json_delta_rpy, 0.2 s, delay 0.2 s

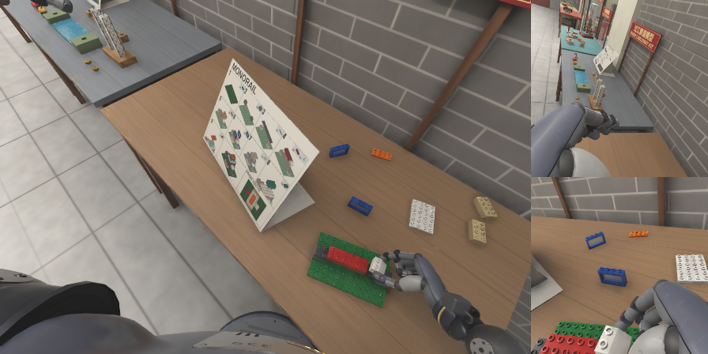R 335 -209 85, 19 70 -69, 96 -27 -2, 15, tips 17 25 124, 15 66 125, 7 45 62, -10 43 56, -22 42 51. L 418 370 560, 73 -39 -55, -52 -85 -8, 96, tips 15 12 123, 21 -106 124, 4 -106 125, -13 -107 122, -28 -104 102. Base. Head 13 55. Camera 118 18 681, 56 12 -82, 22 -98 0

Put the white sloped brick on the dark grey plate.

{"right": {"grip": 0.00, "thumb": {"thumb_x": -0.5, "thumb_y": 2.0, "thumb_z": -0.1}, "index": {"index_x": 0.5, "index_y": -1.0, "index_z": -0.5}}}
